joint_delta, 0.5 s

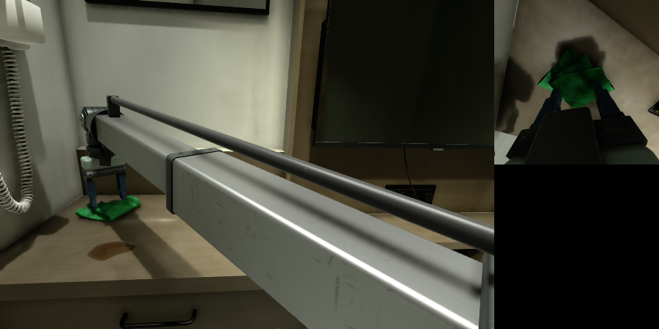R joints 5 96 270 321 0 -96 0, 1131 -98 890, 0 0 -100, -9 -100 0, 64. Camera 435 139 1172, 61 -75 -26, -77 -64 3

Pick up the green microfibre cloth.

R501494500500500506499500
